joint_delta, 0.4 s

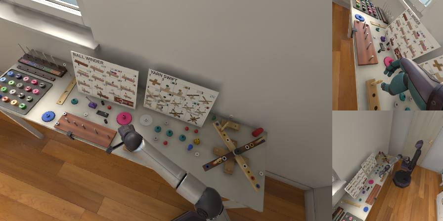R joints -57 57 23 38 -37 54 29, 401 673 154, 0 0 -100, 67 74 0, 25, tips 15 27 125, 23 67 126, 6 67 125, -10 40 66, -21 39 59. Torso joints 515. Base. Camera 120 439 1058, 50 9 -86, 33 -94 10

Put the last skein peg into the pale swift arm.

R502506490532495464518499t500500500i500500500m500500500r500501499l500501499 B500500500
